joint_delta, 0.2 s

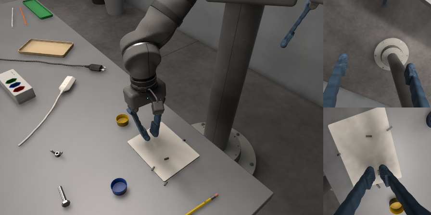R joints 111 -20 147 89 55 52 73, 584 -271 41, 7 7 -99, 65 -76 0, 10. L joints 108 40 -97 121 -109 105 -156, 416 130 248, 0 0 -100, -39 -92 0, 124. Camera 1062 -161 596, -72 -11 -68, -16 99 0

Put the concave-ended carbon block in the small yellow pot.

R476506502487519483495500
